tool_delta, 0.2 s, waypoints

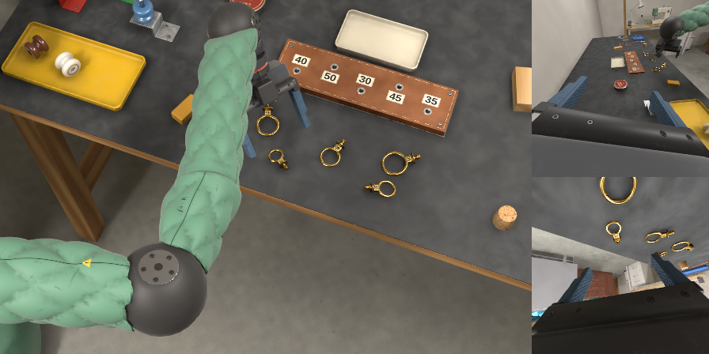R 11 1215 701, 34 77 -54, 85 0 53, 103. L -294 1068 1158, 89 24 -39, -45 29 -85, 110. Camera 1301, -1 89 45, 100 1 0

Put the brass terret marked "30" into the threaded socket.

R507499506500500500460 L500500500500500500500
